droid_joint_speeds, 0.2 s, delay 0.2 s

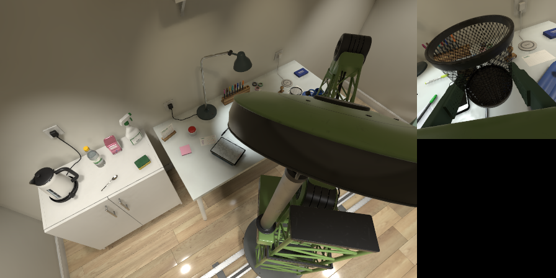R joints 11 61 121 135 69 -1, 888 -4 202, 76 53 -37, 57 -82 0, 79. Torso joints 816. Base. Camera -332 338 1415, 54 15 -83, 16 -99 -7

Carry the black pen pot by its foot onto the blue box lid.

[0.00, 0.00, 0.00, 0.00, 0.00, 0.00, 0.33, 0.000, 0.112, -0.117, -0.35]
